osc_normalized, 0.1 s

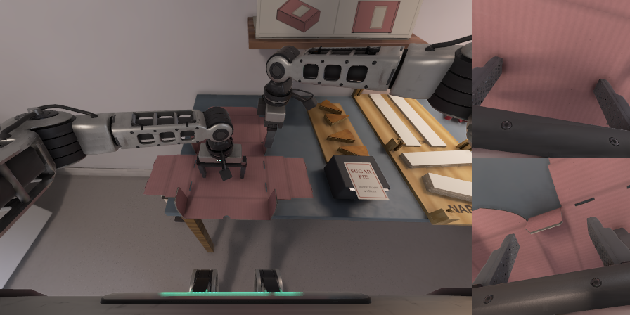R 505 -103 97, 0 1 -100, -99 14 0, 82. L 406 41 15, 0 0 -100, 2 100 0, 110. Base. Head 0 53. Camera 112 0 490, 60 0 -80, 0 -100 0

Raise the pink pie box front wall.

[0.010, -0.003, -0.101, -0.006, 0.001, 0.033, -0.49, 0.000, 0.000, 0.000, 0.000, 0.000, 0.000, -1.00, 0.000, 0.000, 0.000, 0.000, 0.000]
